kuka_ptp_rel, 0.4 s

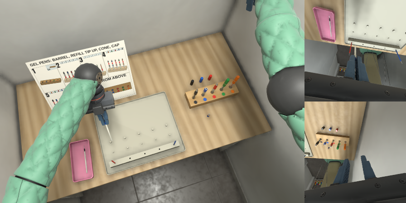R joints 108 -13 114 46 51 100 -46, 993 -383 414, -30 -8 -95, 28 -96 0, 30. L joints 95 40 -101 80 109 -106 31, 832 295 243, -46 7 -89, -17 -99 1, 4. Torso joints 726. Base. Camera 534 220 1068, 34 -14 -93, -38 -92 0

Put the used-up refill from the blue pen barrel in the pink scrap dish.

R: PTP_REL {A1 0.18, A2 0.19, A3 -0.05, A4 -0.33, A5 -0.07, A6 0.35, A7 0.03}
L: PTP_REL {A1 0.68, A2 4.18, A3 -6.98, A4 -2.61, A5 0.34, A6 -0.84, A7 -8.44}
L: GRIP(0.0)
SET_torso({t1 -4.9})
